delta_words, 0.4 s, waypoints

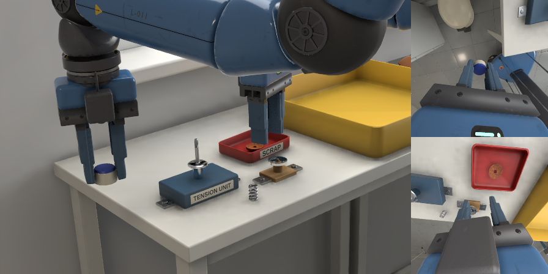R 83 409 1096, 0 100 0, 54 0 84, 45. L -148 342 808, 0 100 0, 97 0 26, 28. Base. Camera 472, -2 35 94, 100 5 0

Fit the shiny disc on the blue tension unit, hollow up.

R right 12 down 20 near 45 tipaway 0 L right 0 tipaway 0 close 28 B500500500
